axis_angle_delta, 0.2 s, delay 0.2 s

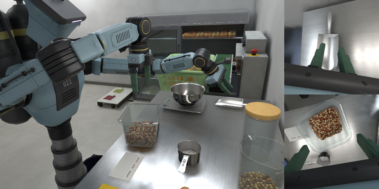R 416 68 231, 0 0 -100, 0 100 0, 110. L 724 393 111, 61 20 -76, -20 -90 -40, 30. Camera 726 -614 498, -38 84 -38, 92 39 -7

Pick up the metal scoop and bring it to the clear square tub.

right position: 0.0 0.0 0.0
left position: 1.1 0.3 -2.6; rotation: -0.23 -0.17 0.96 6.8
